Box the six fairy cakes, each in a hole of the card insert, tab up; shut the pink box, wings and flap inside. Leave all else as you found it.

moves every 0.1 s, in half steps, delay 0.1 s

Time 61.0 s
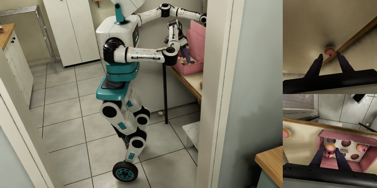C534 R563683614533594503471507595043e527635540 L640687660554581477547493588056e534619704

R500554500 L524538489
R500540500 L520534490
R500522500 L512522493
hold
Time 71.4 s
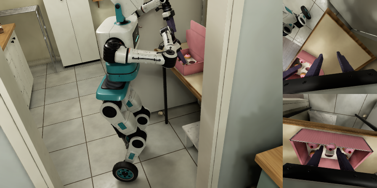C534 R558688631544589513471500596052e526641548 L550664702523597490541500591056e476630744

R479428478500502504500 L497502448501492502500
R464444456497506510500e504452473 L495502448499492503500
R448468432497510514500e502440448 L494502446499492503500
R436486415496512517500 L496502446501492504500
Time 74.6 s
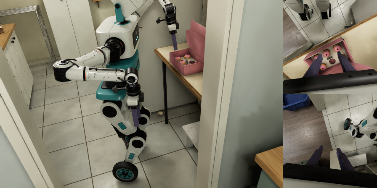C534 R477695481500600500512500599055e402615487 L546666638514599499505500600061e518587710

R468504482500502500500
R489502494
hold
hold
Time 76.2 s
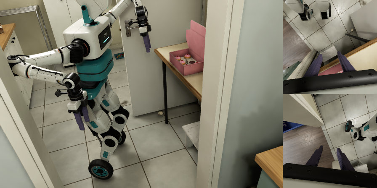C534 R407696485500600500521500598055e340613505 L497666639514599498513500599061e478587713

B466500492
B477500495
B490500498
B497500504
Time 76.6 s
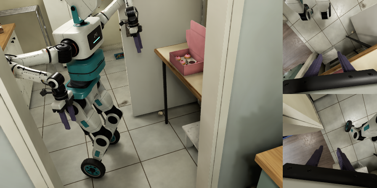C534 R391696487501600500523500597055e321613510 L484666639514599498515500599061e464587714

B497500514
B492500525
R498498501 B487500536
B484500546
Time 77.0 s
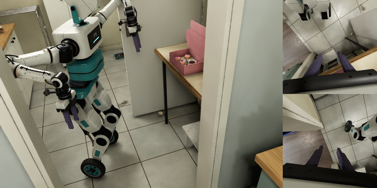C534 R396696488500600500518500598055e324613508 L481666645514599499509500600061e459587718

R502500499 L499500503 B481499555
B479499562
R500500500 B477499568
B476498573
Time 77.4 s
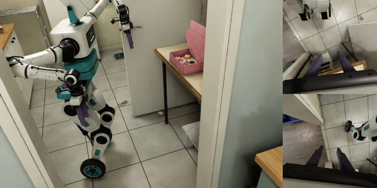C534 R411696494500600500501500600055e336613501 L467666664514599501492500600061e434587731

R501500502 B475498576
B475498577
B475498576
B475498574
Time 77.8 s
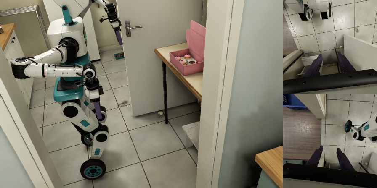C534 R429696506500600500477500597055e354613495 L443666684513599504469500595061e396587741

L500500500 B477499570
B479499564
B481499557
B484499549
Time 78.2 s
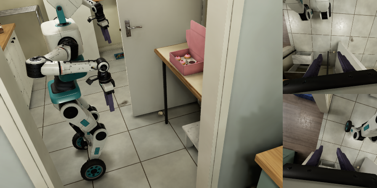C534 R441696519500600500457500591055e371613493 L419666697512599507450500587061e360588742

R499500498 B487499540
L502500499 B490500529
B494500518
R499500498 L502500499 B498500508
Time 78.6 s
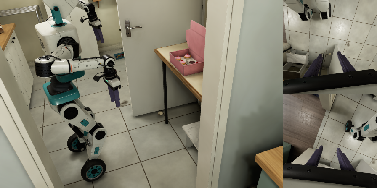C534 R447696527500600500448500585055e381613493 L405666701511599508441500580061e338588740

hold
hold
hold
hold
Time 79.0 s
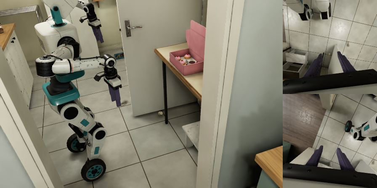C534 R447696528500600500447500585055e382613494 L404666701511599508440500580061e337587739

hold
L502502499
L506506500500502500500
L511510500498504501500e511514506
L513514499496504501500e514524509
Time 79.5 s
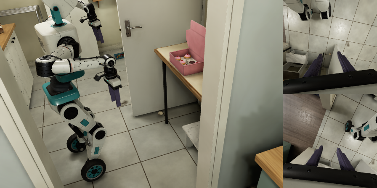C534 R447696528500600500447500585055e382613494 L405667701511599508441500581061e337588739

L516518498496504501500e517528511
L520522497498504501500e521530511
L523526498496506501500e525534510
L523532500494506502500e524544512
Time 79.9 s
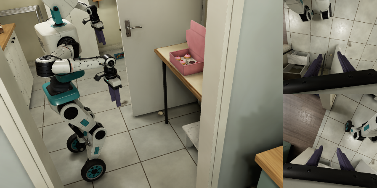C534 R447696528500600500447500585055e382613494 L409671700510599505443502582061e341593741

L525538499494506500500e524552512
L526544496494506500500e524556512
L526548496492504501500e523562510
L525554497493504503500e523566509
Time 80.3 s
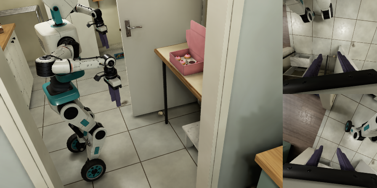C534 R447696528500600500447500585055e382613494 L415680700509600500447505585061e347604744

L521560498493504503500e518574508
L517566500491502504500e513580506
L513572499491500504500e510582503
L508576499491500504500e502584499
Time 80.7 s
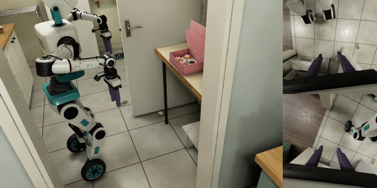C534 R447696528500600500447500585055e382613494 L419694700505600492449509585061e352620745

L503578501491498505500e497582497
L495584504492496507500e495584491
L488588502492496507500e489586487
L479588502493496509500e482582486
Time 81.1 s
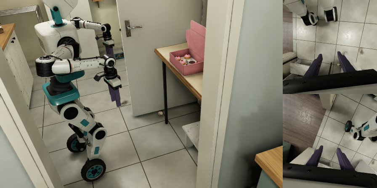C534 R447696528500600500447500585055e382614494 L419712700500599485447512584061e352639744

L471590503494494511500e478578483
L465588503494494511500e473574480
L458586501496494512500e471568479
L451584502496494512500e468562478
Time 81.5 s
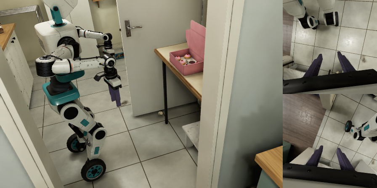C534 R447696528500600500447500585055e382613494 L412732701492598480442512581061e347656740

L449578500496494512500e467556476
L447572501497494514500e468548478
L446566499499494513500e469542480
L448558498498494511500e469536480
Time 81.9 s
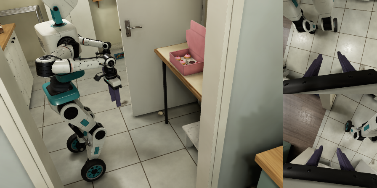C534 R447696528500600500447500585055e382613494 L400749700483596476438508578061e341669735

L450550498497496510500e471530481
L456540497499498509500e476524483
L464532496501498508500e482520487
L473524497500498506500e488514490
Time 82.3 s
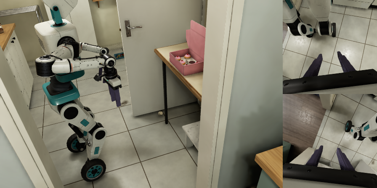C534 R447696528500600500447500585055e382613494 L390759700477594474435505576061e335676731

L482514498e492508495
hold
L498502501500500500500
hold
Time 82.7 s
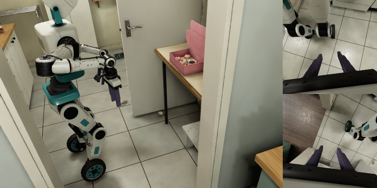C534 R447696528500600500447500585055e382613494 L387762700475593474434503575061e332678729

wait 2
L502502499500498500500
L511506502501494497500
L529516504503486492500e499514487
L549526509506474487500e498522479
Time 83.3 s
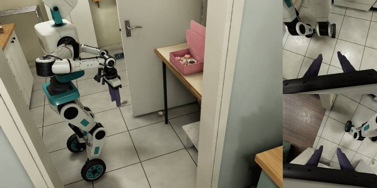C534 R447696528500600500447500585055e382613494 L389763700477594474432504573061e333678729

L563536514508464482500e496528472
L573546523511454479500e493534464
L576554535510444477500e489540455
L567562547510436477500e484542448
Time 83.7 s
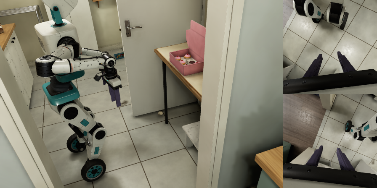C534 R447696528500600500447500585055e382613494 L403772704498597476414510550061e332684723

L548572559513430478500e479544440
L523582566514426480500e474544431
L490592568513422484500e468542427
L452600564511424489500e464538422
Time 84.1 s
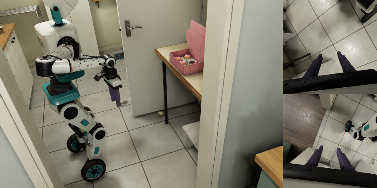C534 R447696528500600500447500585055e382613494 L411788717521597489402522500061e329694710

L413606553510428494500e460532419
L382608534510432498500e460526417
L361602512510438503500e460520419
L349594491509446507500e462514424
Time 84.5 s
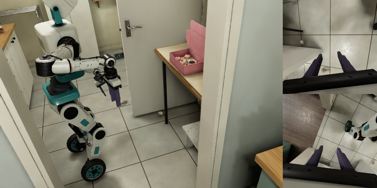C534 R447696528500600500447500585055e382613494 L390811726525597508416525452061e322701693

L349582474507454508500e465508430
L359566462505462507500e470504439
L377550459503470507500e476500449
L404536462503478507500
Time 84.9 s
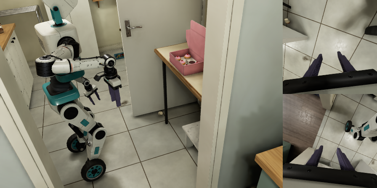C534 R447696528500600500447500585055e382613494 L359828720515597518434523429061e315702679

L435522471502486506500
L466510485501492502500
hold
hold
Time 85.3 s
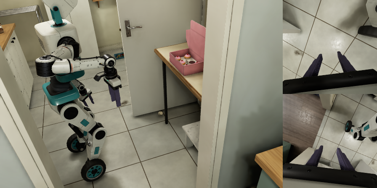C534 R447696528500600500447500585055e382613494 L347832714511597520441523423061e312702672

L500500500
hold
R500502500 L500502500
R500512500e500510500 L500512500e503512501
R500524500e500526500 L500526500e500526500
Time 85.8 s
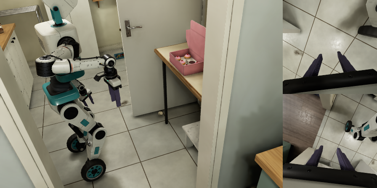C534 R447696528500600500447500585055e382613494 L347832714511597520441522423061e312702672

R500538500e500538500 L501538502e501538502
R500548500e502542499 L501548502e508542505
R500550500e502542499 L500550500e512544508
R500544500e502540499 L500544500e505540502
